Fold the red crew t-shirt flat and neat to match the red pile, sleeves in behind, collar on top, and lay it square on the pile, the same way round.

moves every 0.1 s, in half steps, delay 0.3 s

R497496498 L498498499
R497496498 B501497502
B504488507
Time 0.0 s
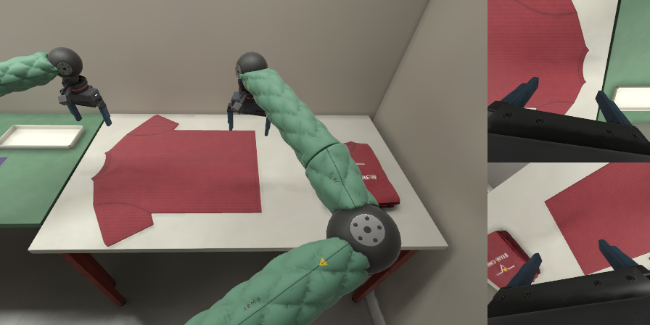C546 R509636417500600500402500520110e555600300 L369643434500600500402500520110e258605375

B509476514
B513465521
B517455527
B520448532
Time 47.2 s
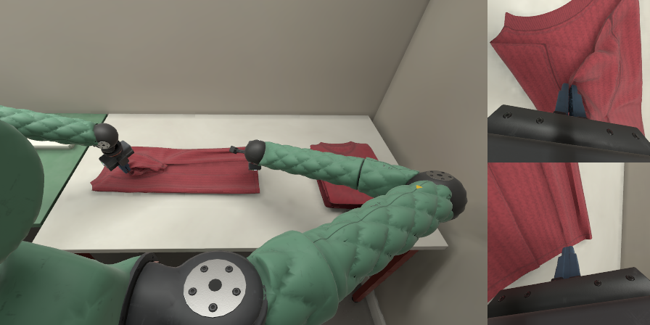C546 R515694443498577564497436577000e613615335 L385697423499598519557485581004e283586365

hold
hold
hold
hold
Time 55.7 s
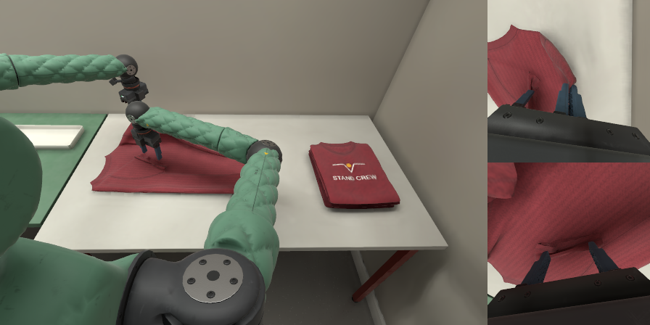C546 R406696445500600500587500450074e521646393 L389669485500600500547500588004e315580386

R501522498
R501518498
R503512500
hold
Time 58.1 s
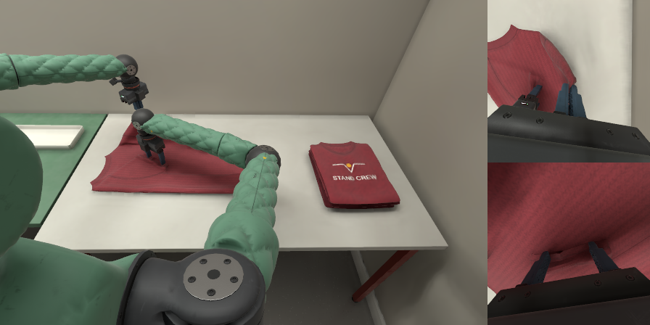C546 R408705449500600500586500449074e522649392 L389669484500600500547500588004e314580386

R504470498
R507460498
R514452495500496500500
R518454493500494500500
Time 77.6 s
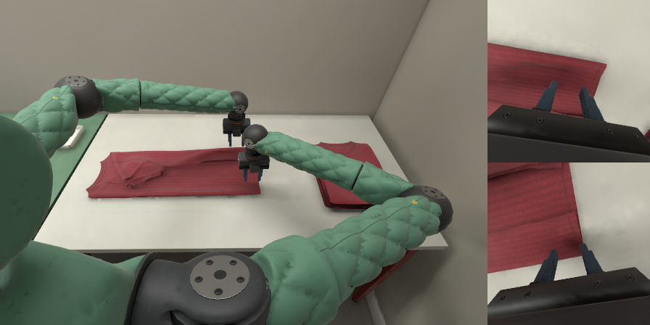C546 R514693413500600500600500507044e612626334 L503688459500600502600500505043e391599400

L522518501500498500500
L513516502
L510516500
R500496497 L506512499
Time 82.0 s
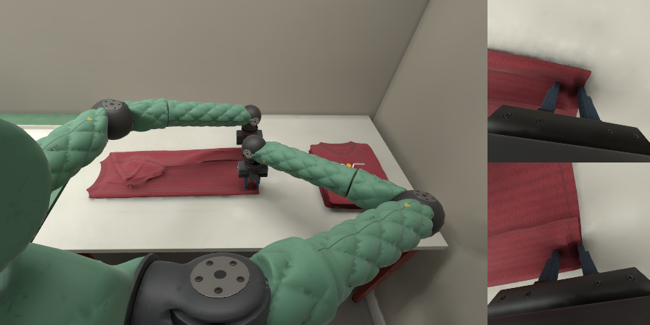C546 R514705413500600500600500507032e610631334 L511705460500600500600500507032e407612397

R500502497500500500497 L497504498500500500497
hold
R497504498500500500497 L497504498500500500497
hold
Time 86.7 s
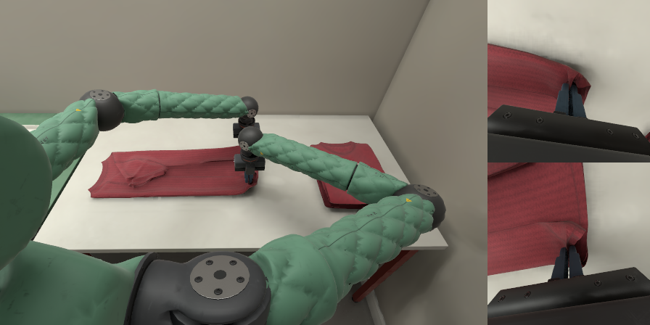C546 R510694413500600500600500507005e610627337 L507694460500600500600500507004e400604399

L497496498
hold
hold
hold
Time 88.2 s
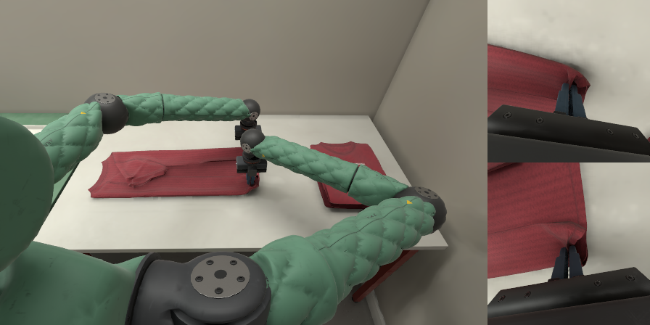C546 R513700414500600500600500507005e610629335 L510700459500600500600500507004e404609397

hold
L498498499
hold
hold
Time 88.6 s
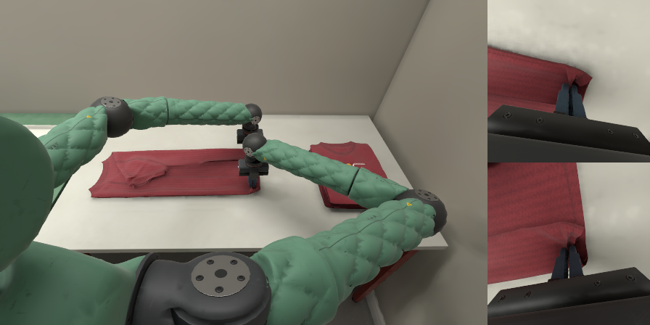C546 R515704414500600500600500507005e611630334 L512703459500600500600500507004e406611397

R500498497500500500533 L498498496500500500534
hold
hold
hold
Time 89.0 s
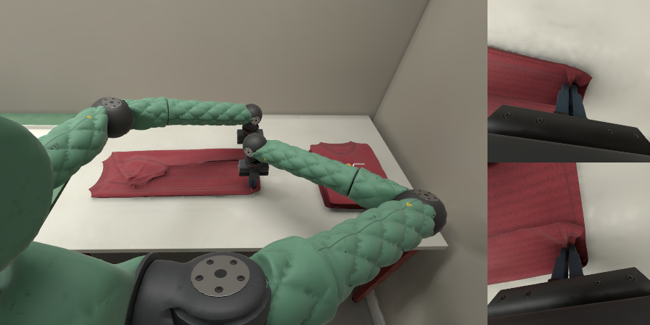C546 R515704414500600500600500507005e611630334 L512704459500600500600500507004e407611397

hold
hold
R497494498 L497494498
R497488498 L497488498
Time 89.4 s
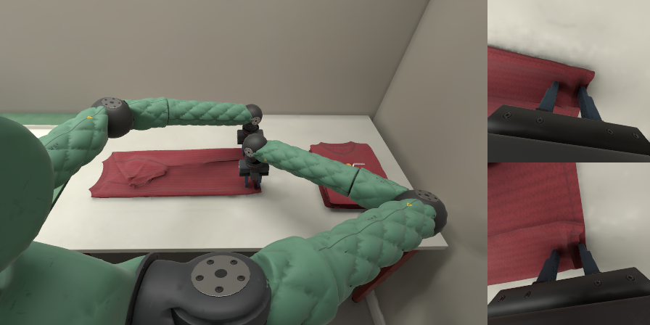C546 R515704414500600500600500507038e611630334 L512704459500600500600500507038e407611397

R498482499 L498482499
R500474497 L498474499
R499468494 L497470500
R499470492 L498470503
R500474490 L499474504
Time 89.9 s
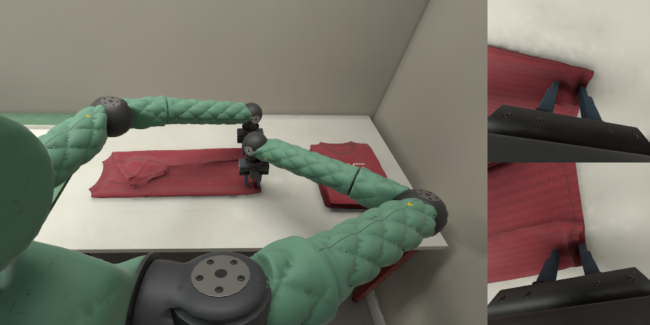C546 R515701414500600500600500507038e611629334 L512701459500600500600500507038e406609397

R499478484 L500478510
R500482477 L500480517
R501484468 L499484524
R502488464 L499488527e545512484
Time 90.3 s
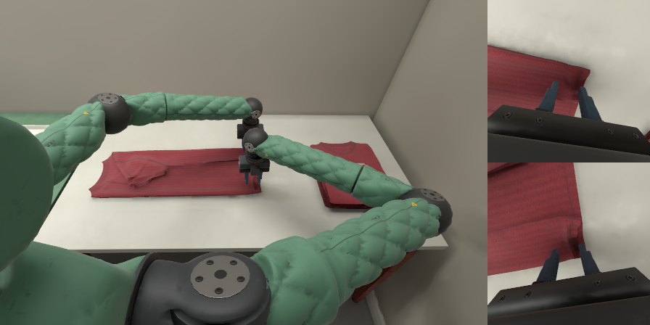C546 R515696412500600500600500507038e612627332 L512696461500600500600500507038e406607397

R501492468 L499490524e545514484
R501496476 L500492517
R500496487 L497496508
R499496494
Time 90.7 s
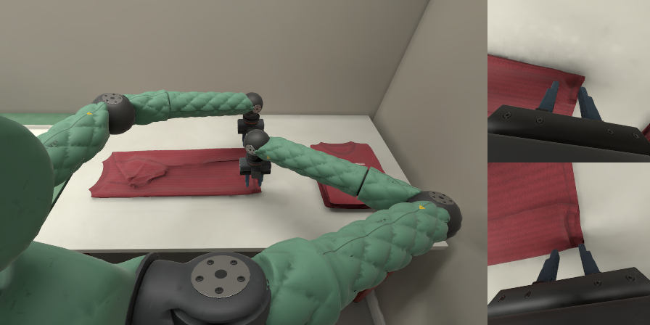C546 R516694406500600500600500507038e615625329 L512694467500600500600500507038e410607396

hold
hold
R498502499 L500500497
R498508499 L500506497
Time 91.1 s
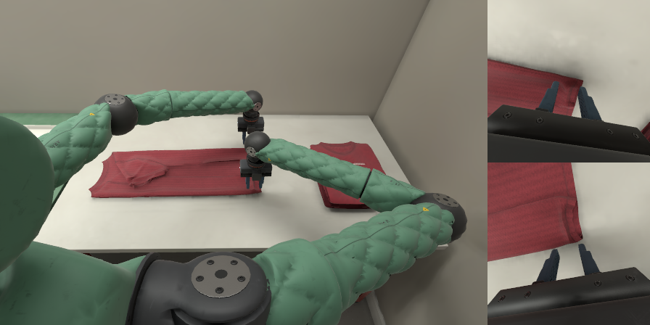C546 R516694404500600500600500507038e615625328 L512694468500600500600500507038e411607396

R500516500 L500516497
R500522500 L498522499
R500528503e494508508 L500528497
R500530503 L500530497
R502528501 L500528497
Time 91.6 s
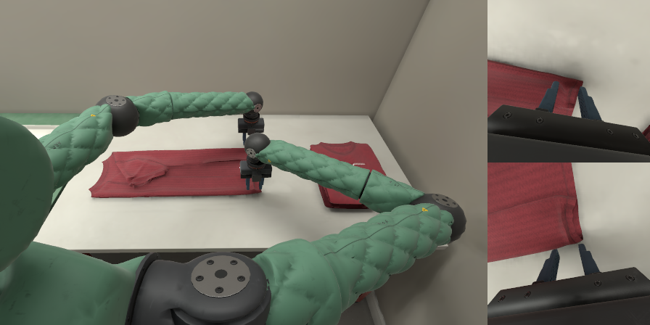C546 R516697404500600500600500507038e615626328 L512697468500600500600500507038e412610395

R500526500 L500524497
R500518500 L501516496
R500512500 L500510497
hold
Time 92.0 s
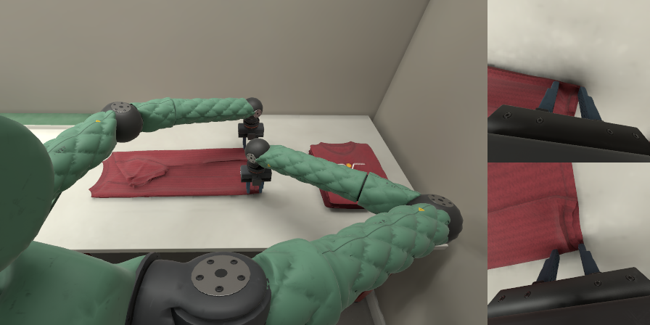C546 R517704405500600500600500507038e614628328 L513704468500600500600500507038e414615394

L497502498
hold
hold
hold
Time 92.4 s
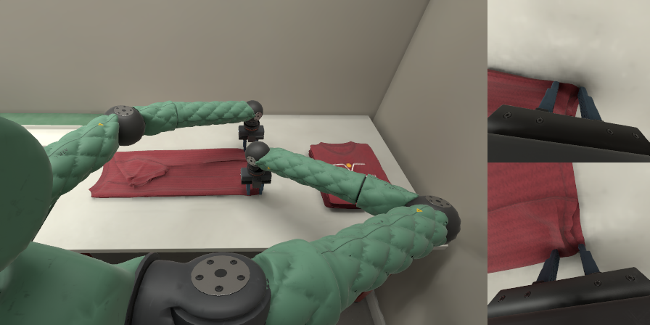C546 R517705405500600500600500507038e614628328 L513705468500600500600500507038e415616394

R500502497500500500497 L498502496500500500497
hold
R500502497498500499497
L497502498501500498497
R497502498500500500497 L497502498501500498497
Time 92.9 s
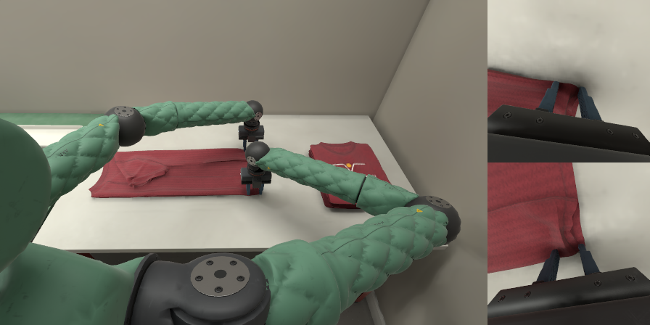C546 R517705405500600500600500507035e614628328 L513705468499600500600501507038e415616394

hold
R500502497500500500497 L498502496500500500497
hold
R500502497500500500497 L498502496501500498497
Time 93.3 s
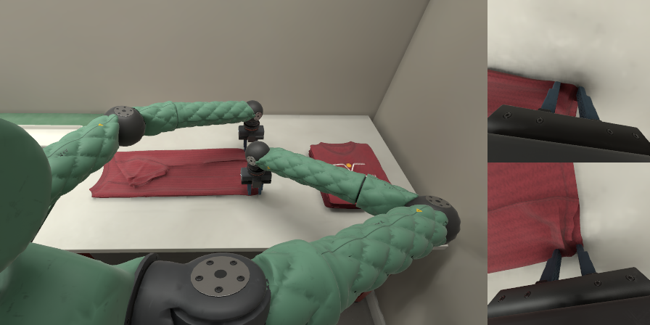C546 R517705405500600500600500507031e614628328 L513705468500600500600500507033e415616394

hold
R497502498498500499497 L497502498500500500497
hold
R498502496499500502497 L498502496500500500497
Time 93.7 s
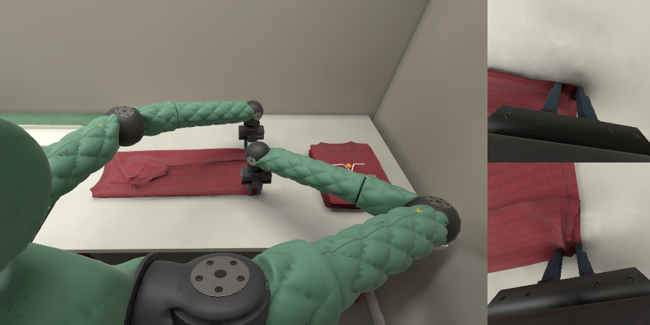C546 R517705406500600501600500507026e614628328 L513705468500600500600500507028e415616394

hold
R500502497500500500497 L498502496501500498497
hold
R497502498500500500497 L498502496498500499497
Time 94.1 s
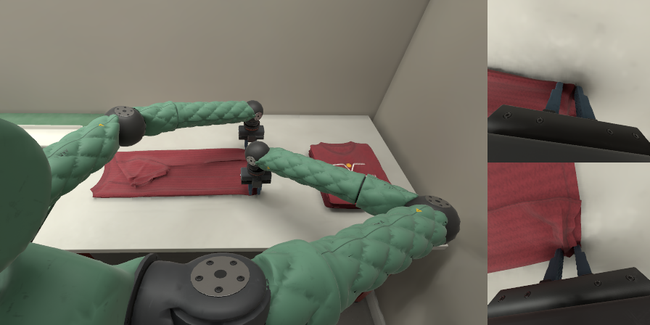C546 R517705405500600500600500507022e614628328 L513705468499600500600501507024e415616394

hold
R498502496500500500497 L498502496501500498497
hold
R497502498498500499497 L497502498500500500497
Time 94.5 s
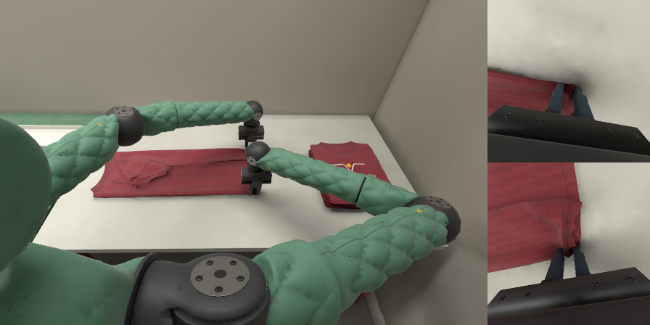C546 R517705406500600500600500507019e614628328 L513705468499600499600501507020e415616394

hold
R500502497499500502497 L500502497500500500497
R500502497
R498502496500500500497 L498502496501500498497
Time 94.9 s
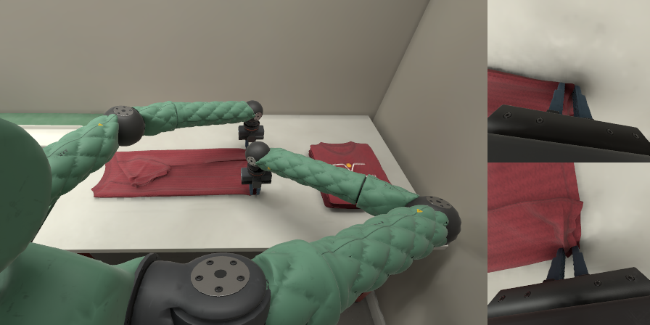C546 R517705406500600500600500507015e614629328 L513705468499600500600501507017e415616394

hold
R497502498500500500497 L497502498501500498497
hold
R498502496498500499497 L498502496500500500497
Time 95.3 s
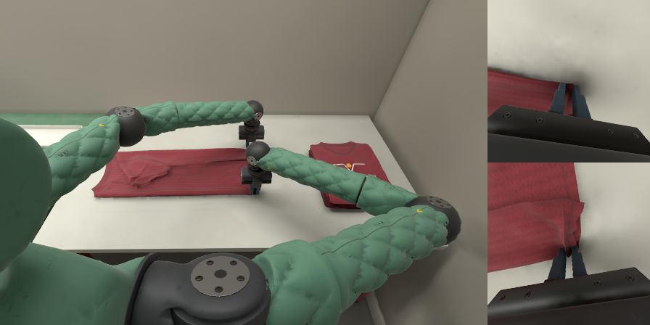C546 R517705405500600500600500507012e614628328 L513705469499600500600501507014e415616394

hold
L498502496498500499497
hold
R498502496500500500497 L498502496501500498497
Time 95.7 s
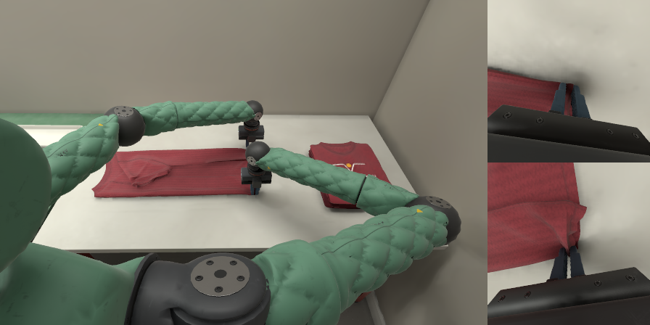C546 R517705406500600500600500507008e614629328 L513705469499600500600501507013e415616394

R498502496500500500506
R500502497499500502506
hold
R497502498500500500506
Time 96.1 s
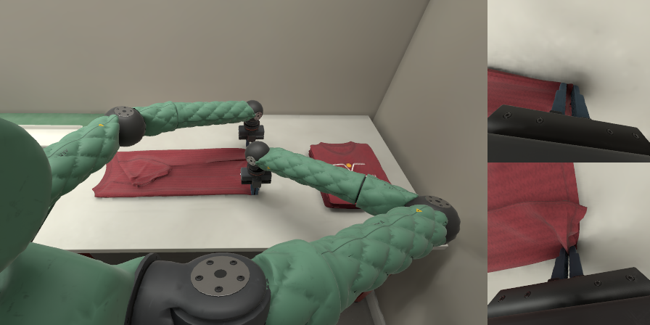C546 R517705405500600500600500507005e614629328 L513705468500600500600500507011e415616394

hold
hold
R498494496500500500490 L495494496500500500494
R495484496 L492484497500500500494e518500493
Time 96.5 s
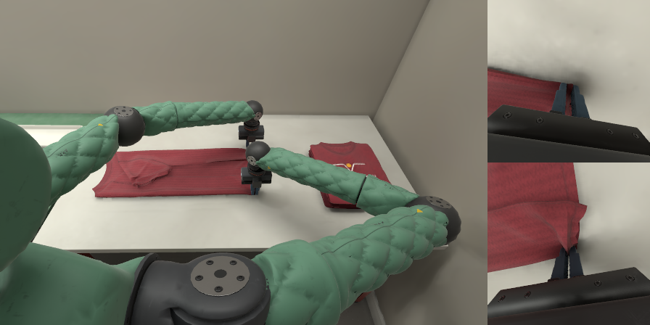C546 R517705406500600500600500507005e614629328 L513705468500600500600500507011e415616394

R491466496 L490466497e511488498
R485450494 L485450496e503480502
R480438493 L479436494
R475430493498500499500 L474430495500498497490
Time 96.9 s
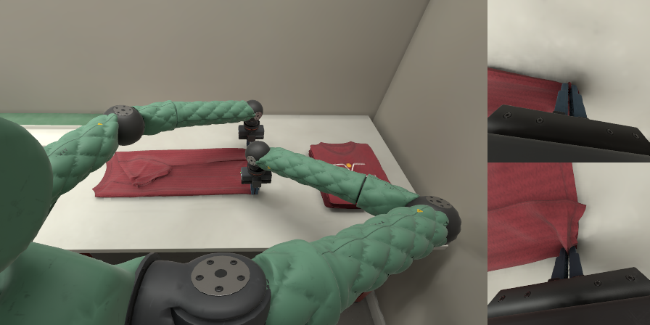C546 R516703405500600500600500507004e614628328 L512703469499600500600501507005e413613395

R469430494 L468428496
R464432495500500497500 L462432497500500497500
R458434496501500496500e479492542 L458434496500502497500e467472507
R454434495501500496500e474490548 L454434495498500496500e461470508
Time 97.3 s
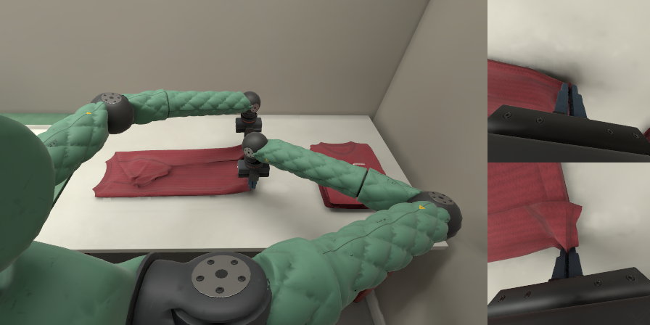C546 R513691405500600500600500507004e613625331 L508691468501600500600499507005e404604398

R454438495499500494500 L454436495499500494500
R452442494499500494500 L452440494
R449442494499500494500 L449442494499500494500
R446444495499500494500 L449444494500500493500
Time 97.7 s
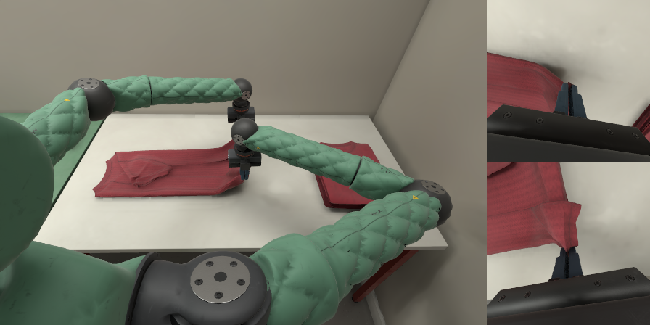C546 R504678404503600500600497507004e609623340 L500678468503600500600497507005e391595400

R445446496500500493500 L445444496500500493500e449482501
R446450495500500493500 L445450493499500494500e453484499
R449454494500500493500 L449454494499500494500e454490498
R456464492499500494500e464480548 L456464495499500494500e463498499
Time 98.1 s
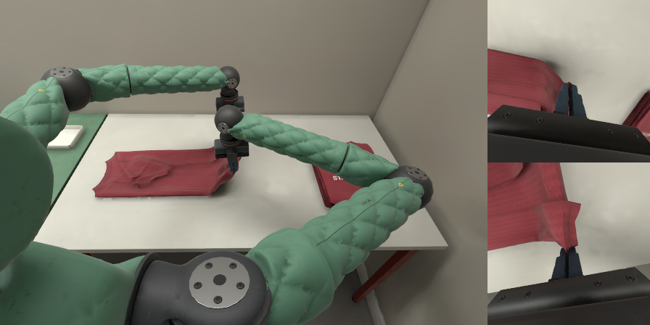C546 R492665403507600500599493507004e601621351 L488665467508600500599492507005e376589401

R466474495e473472535 L468472496
R480482497500500497500e485474524 L478482496500500497500
R490490497e489484514 L490488497
Re496500505
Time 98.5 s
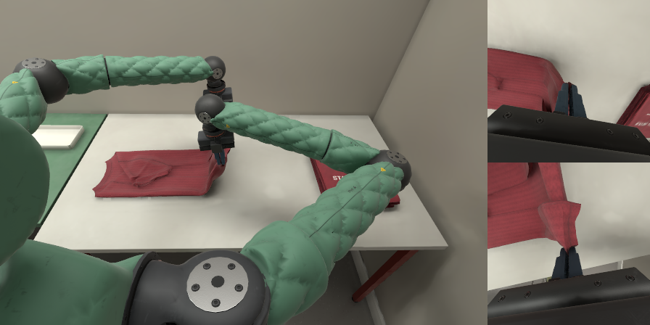C546 R484658403511599500599489507004e594617360 L480658466511599500599489507005e365584400

hold
hold
hold
hold
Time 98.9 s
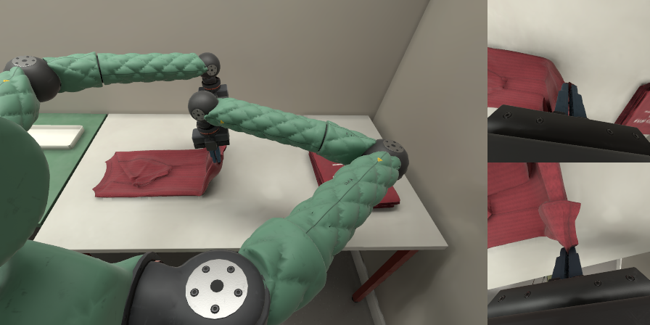C546 R482657403512599500599488507004e593615362 L478657466512599500599488507004e363584400

hold
R497496498 L497496498
R491490496e494492508 L492490497501500498500
R484484495501500498500e488478516 L485484496
R476476495501500496500e478466526 L475476496501500496500
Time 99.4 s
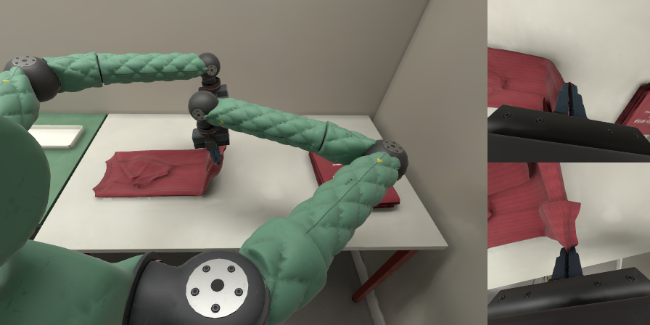C546 R482657403512599500599488507004e593615362 L478657466512599500599488507004e363584400

R468472493499500494500e470470533 L465472496499500494500
R455464493499500494500e464452541 L454464498499500494500
R448460493500500493500e455444546 L448460496500500493500
R442456491500500493500 L441458495500500493500
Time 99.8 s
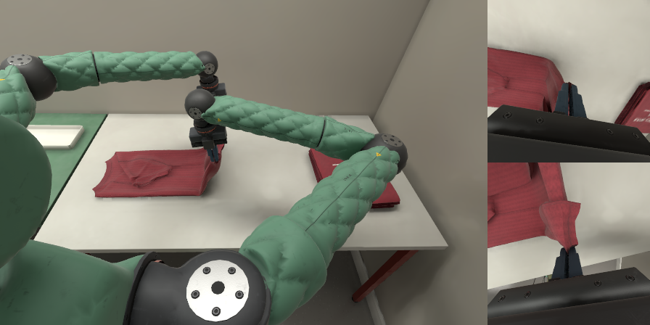C546 R479654402514599500599486507004e590608367 L475654466514599501599486507004e357582399

R436458489500500493500 L436456495500500490500
R432462491500500490500e426400552 L433462492500500490500
R426460492501500488500e417366550 L428460493500500490500e433508482
R422456491501502488500e407374547 L426464492500500490500e437504480
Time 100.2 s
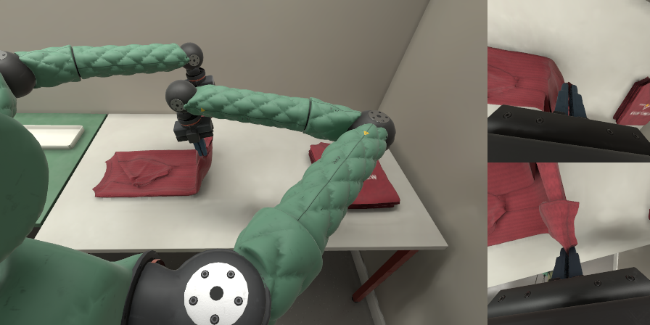C546 R468646401518598501598482507004e579598377 L464646465518598501598482507004e344580397

R420462490500500490500e403410542 L423464492501500488500
R426476492498500489500e404430538 L425476493500500487500
R426484494500500487500e401450538 L428484493500500487500
R428500493500500487500e397470537 L426502492500500487500
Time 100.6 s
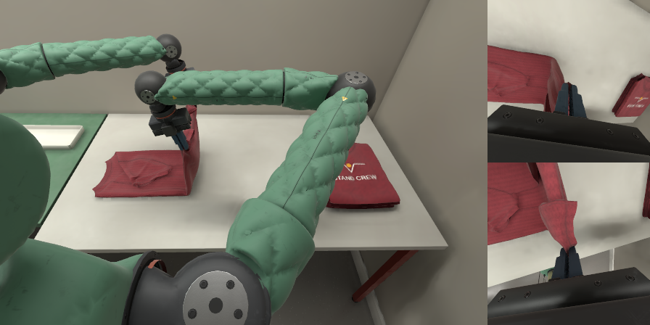C546 R451638399527596501596473507004e560574386 L447638464527596501596473507004e327579391

R428512493501500486500e390462532 L425512493500500487500
R426522492501500486500e384468530 L426522492501500486500
R426528492501500486500 L428528493501500486500
R429532491501500486500e389502527 L430532493501500486500
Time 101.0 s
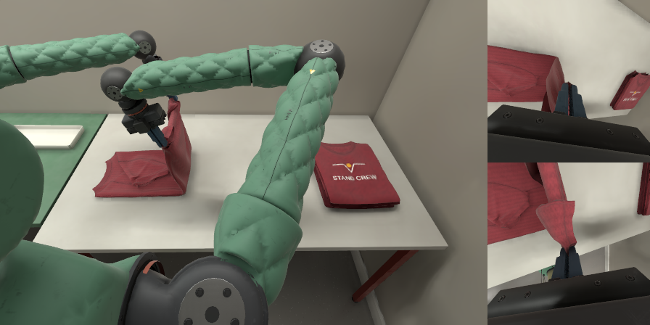C546 R438638399535594501594465507004e539562393 L433638463535594501594465507004e311583384

R435534493502500487500e388482516 L438536493501500486500
R442538494501500488500e393488512 L440538493501500486500
R443542492501500488500 L443540492501500486500
R446548492501500488500 L445546493500500487500
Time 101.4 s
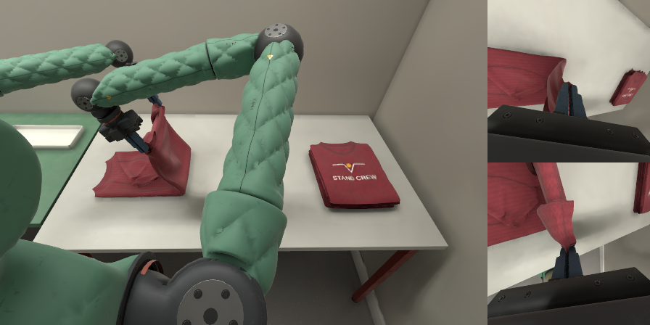C546 R420645397546589501588454507004e515557397 L416645462545589502589455506004e296592376

R445550493500500487500 L446552495500500487500
R446552495500500487500e397532507 L446552495501500486500e467550470
R446550495502500487500e386506494 L446550495501498486500
R448550493502498487500e390512492 L448550493501498488500
